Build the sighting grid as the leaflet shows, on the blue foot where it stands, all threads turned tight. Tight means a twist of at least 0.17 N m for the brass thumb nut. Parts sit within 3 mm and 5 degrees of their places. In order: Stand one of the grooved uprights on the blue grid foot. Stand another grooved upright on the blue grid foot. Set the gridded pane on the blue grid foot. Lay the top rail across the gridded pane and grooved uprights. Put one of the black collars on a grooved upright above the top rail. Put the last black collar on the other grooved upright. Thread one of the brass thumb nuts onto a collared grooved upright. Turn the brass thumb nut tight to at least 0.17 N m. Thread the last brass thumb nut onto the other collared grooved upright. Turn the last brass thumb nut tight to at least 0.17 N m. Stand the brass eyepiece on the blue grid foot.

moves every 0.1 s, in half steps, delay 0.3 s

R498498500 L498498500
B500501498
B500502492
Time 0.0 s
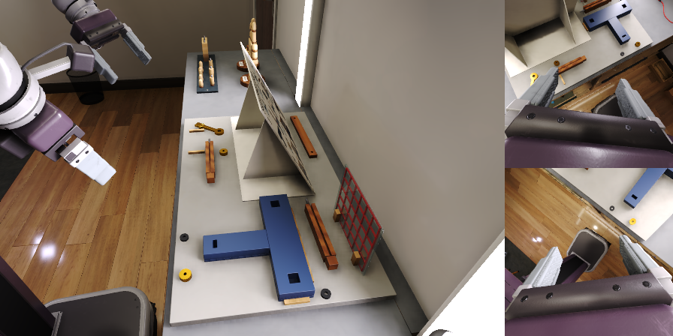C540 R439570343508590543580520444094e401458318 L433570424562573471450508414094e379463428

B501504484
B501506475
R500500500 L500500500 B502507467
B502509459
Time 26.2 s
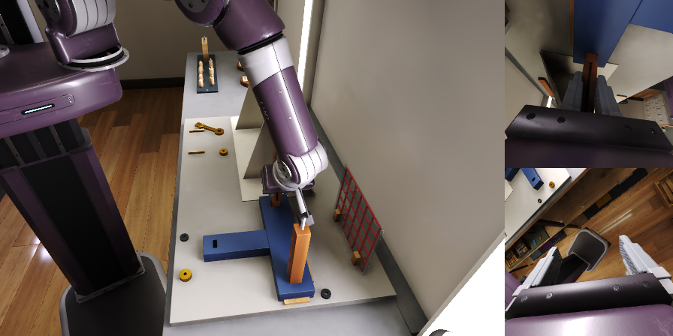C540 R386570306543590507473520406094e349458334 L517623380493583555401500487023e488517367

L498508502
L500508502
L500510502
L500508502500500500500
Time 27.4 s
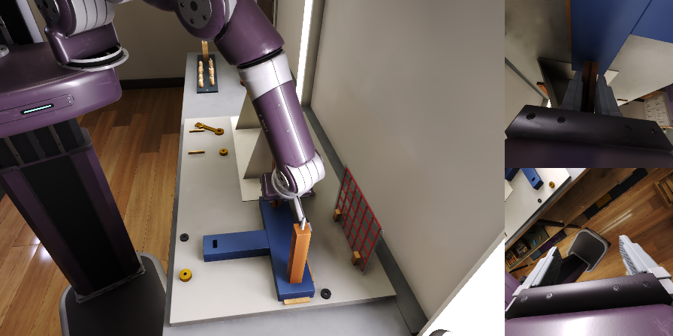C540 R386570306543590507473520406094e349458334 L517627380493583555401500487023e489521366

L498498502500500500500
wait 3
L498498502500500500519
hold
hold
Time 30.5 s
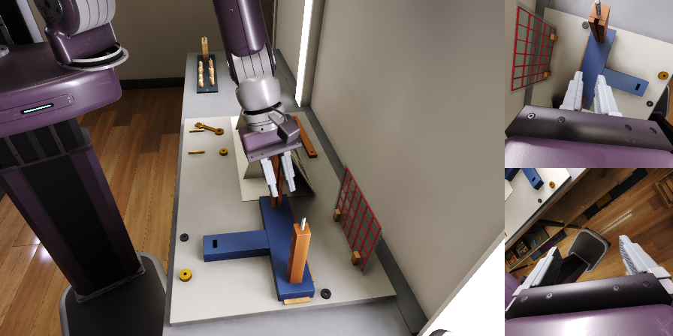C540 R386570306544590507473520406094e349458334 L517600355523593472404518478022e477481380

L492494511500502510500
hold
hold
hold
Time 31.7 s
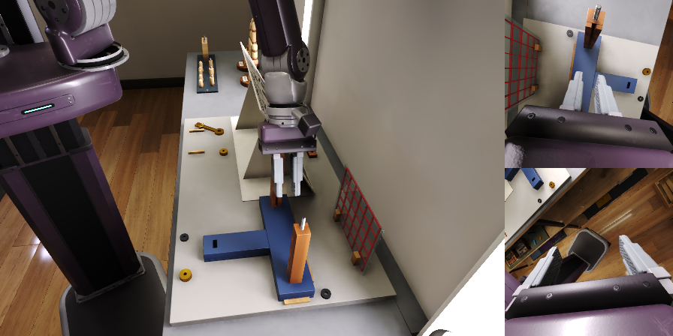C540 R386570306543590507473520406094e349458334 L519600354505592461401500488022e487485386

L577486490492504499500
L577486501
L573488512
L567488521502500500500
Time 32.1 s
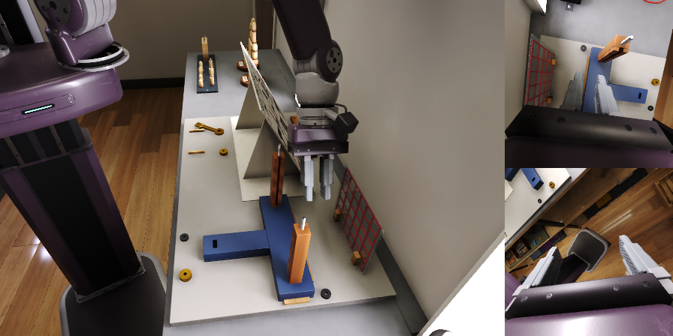C540 R386570306543590507473520406094e349458334 L533599351505589455401500489022e490490387

L558490530506498499500
L547492532510498500500
L538492531510496500500
L526494525508496499500e505518507
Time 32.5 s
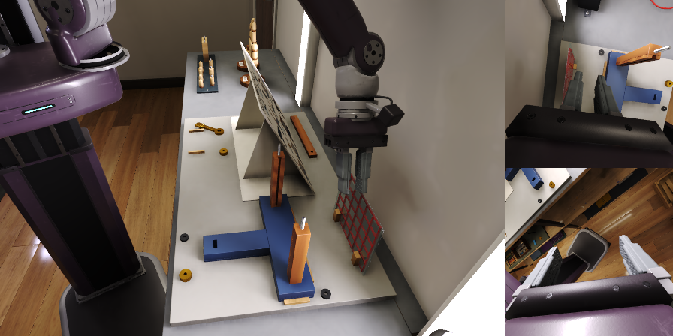C540 R386570306543590507473520406094e349458334 L547597353504589455400499490022e495498390

L514496514
L503496507
Le488520502
Le500500498
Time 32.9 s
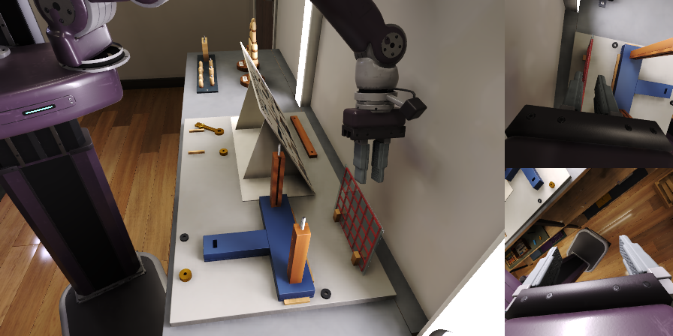C540 R386571306543590507473520406094e349459334 L557596360504592462401500488022e497503392

Le486520502
Le486520502
Le486522502
Le496500499
L494496499e500498498
Le500498498
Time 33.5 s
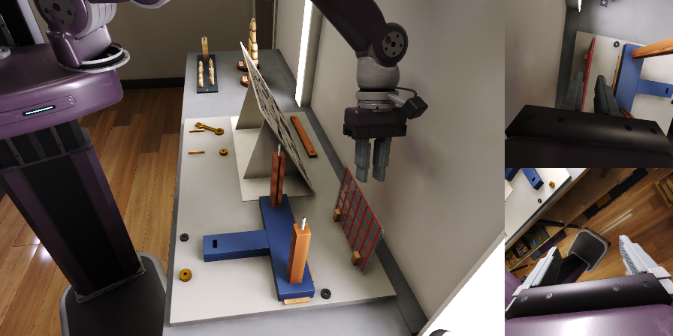C540 R386570306543590507473520406094e349459334 L557596360505592462401500488022e498504392

Le500500498
Le500502498
Le500500498
hold
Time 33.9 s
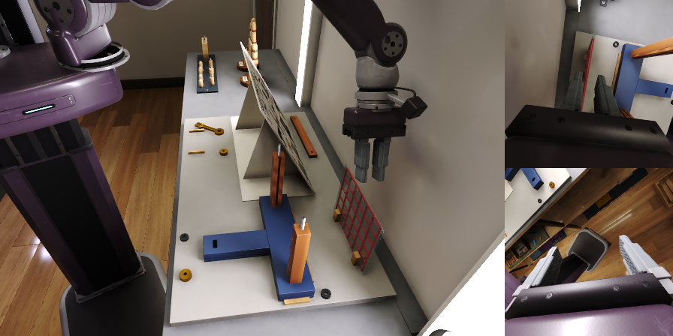C540 R386570306543590507473520406094e349458334 L557596360504592462401500488022e497503392

hold
L498510502
L498524502
L497542504
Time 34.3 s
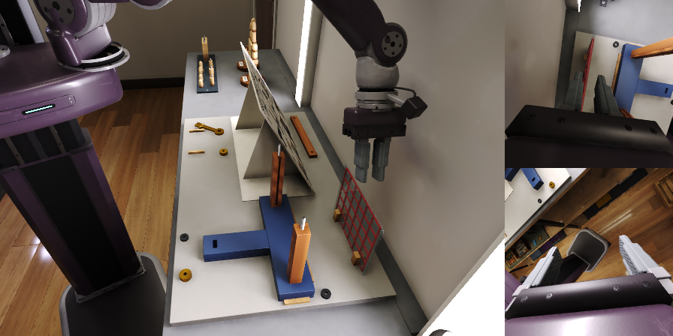C540 R386570306543590507473520406094e349458334 L557596360505592462401500488022e497503392

L497554504
L498548502
L498536502
L498520502
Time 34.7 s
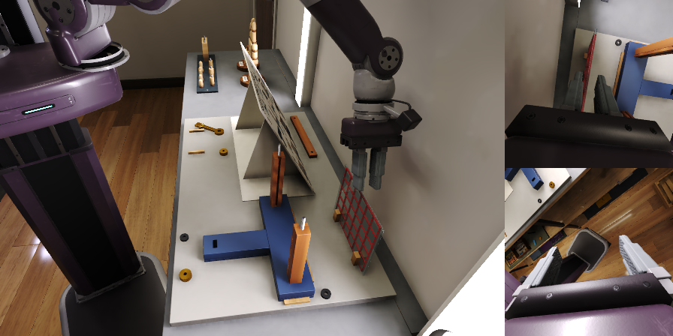C540 R386570306543590507473520406094e349458334 L557603360504592462401500488022e499507392

L498508502
L498502502
hold
hold
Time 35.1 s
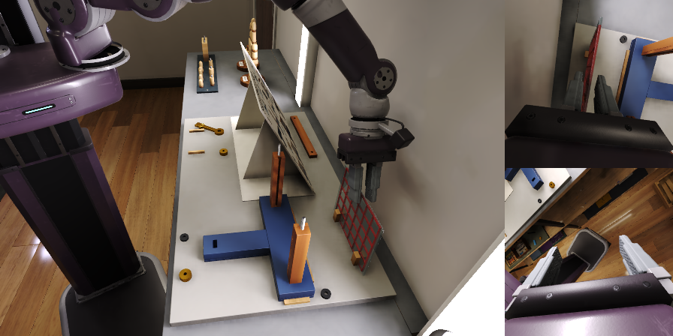C540 R386570306543590507473520406094e349458334 L557610360504592462401500488022e500514392

L496496499500500498487
hold
L496498501500500500500
L498498502
hold
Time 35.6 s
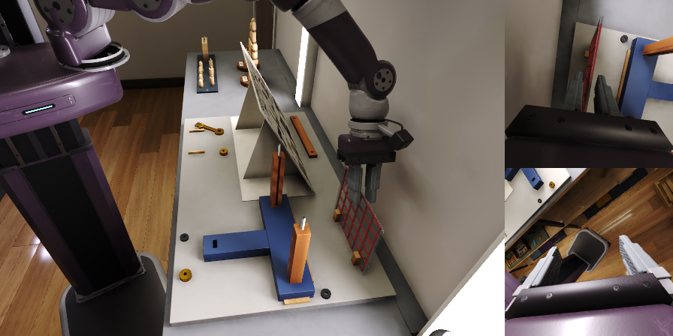C540 R386570306543590507473520406094e349458334 L557611360505592462401500488022e500514392

hold
hold
L496498501500500500491
hold
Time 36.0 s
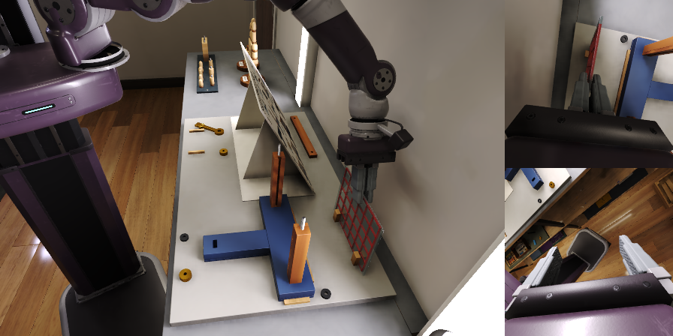C540 R386570306543590507473520406094e349458334 L557611360505592462401500488009e500514392

hold
hold
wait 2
L498494500
L498490500
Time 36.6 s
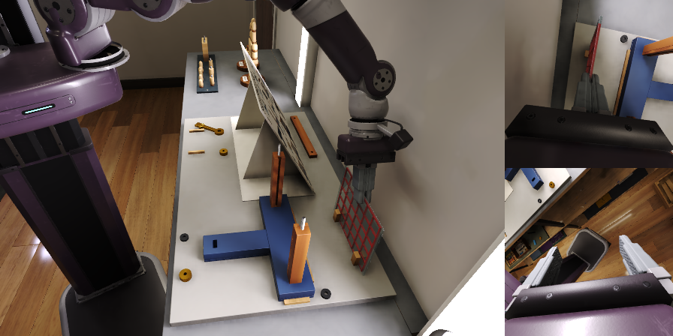C540 R386570306543590507473520406094e349458334 L557611361505592462401500488003e500514392

L498478500
L496466501
L496454501
L498444502
L498442502
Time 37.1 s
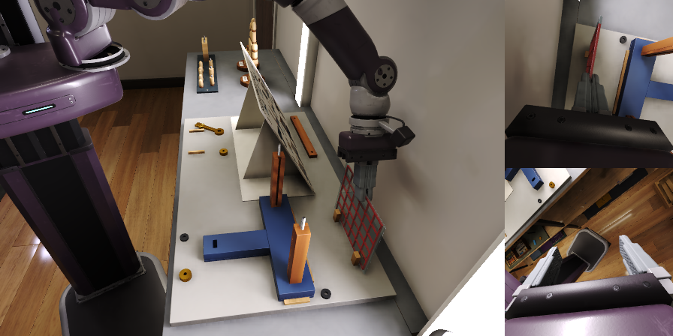C540 R386570306543590507473520406094e349458334 L557608360505592462401500488003e500513392

L498448500
L496462499
L498474500
L498486502
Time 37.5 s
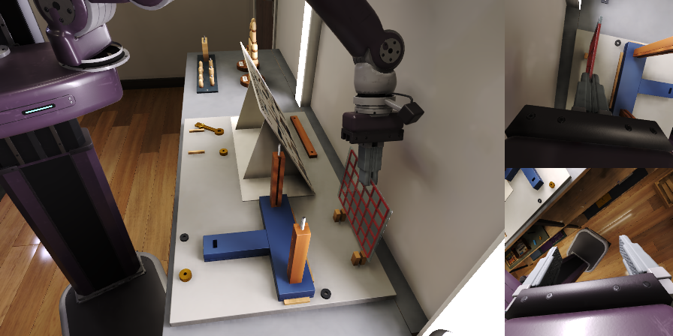C540 R386570306543590507473520406094e349458334 L557597361505592462401500488003e498505392

hold
hold
L498496500
hold
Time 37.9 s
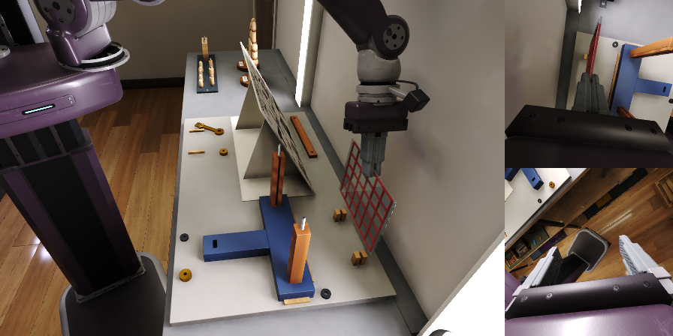C540 R386570306543590507473520406094e349458334 L557593361505592462401500488003e497501392

L494492499
L490482498
L483468495
L473454493
L463440492
L453432490
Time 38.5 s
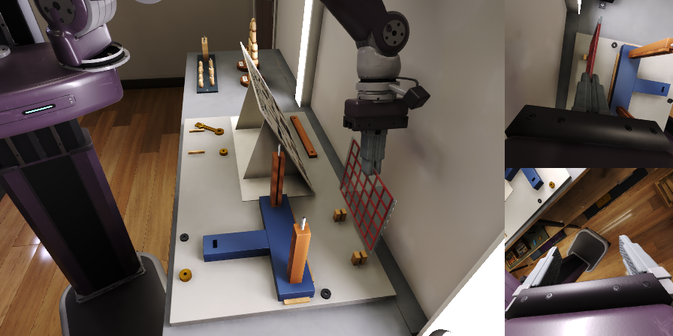C540 R386570306543590507473520406094e349458334 L556591360505592462401500488003e496500392

L445428491
L435428491
L428430494e441430500
L423436498e439436504
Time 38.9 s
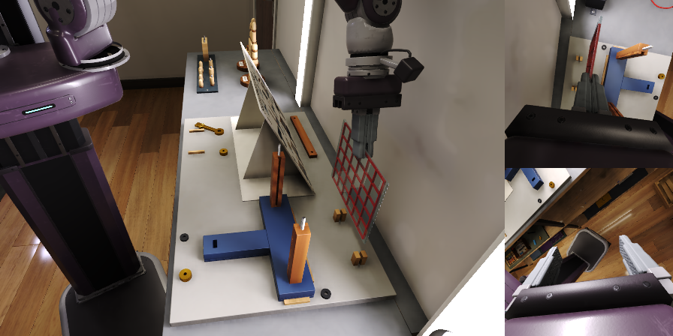C540 R386570306543590507473520406094e349458334 L548579358505592462401501487003e490488392

L423446499e438442506
L427456500e442450505
L437466502e450462506
L449474504e461472506
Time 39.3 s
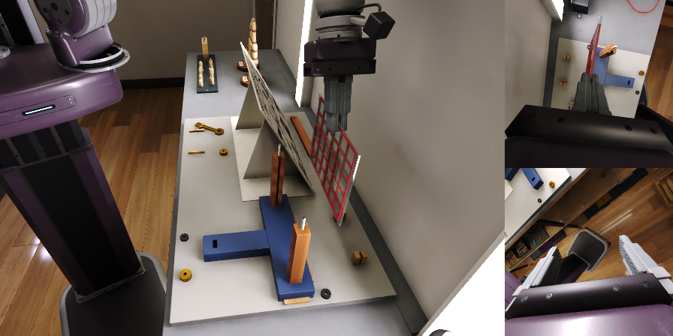C540 R386570306543590507473520406094e349459334 L533565357506592462401501487003e477472392

L461482504e471480505
L477490502e484490501
Le496496501
Le500500500
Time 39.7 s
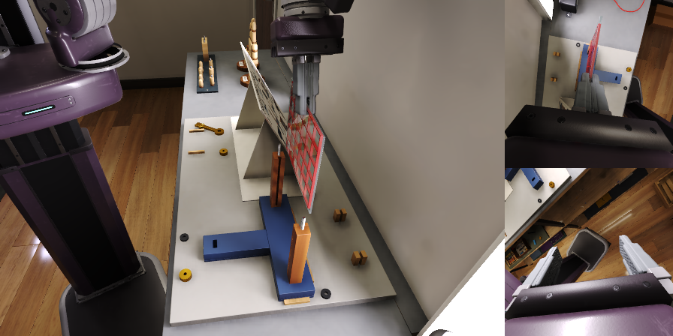C540 R386570306543590507473520406094e349459334 L521558357505592462401500488003e466463393

L498498502e500500500
Le500500500
hold
hold
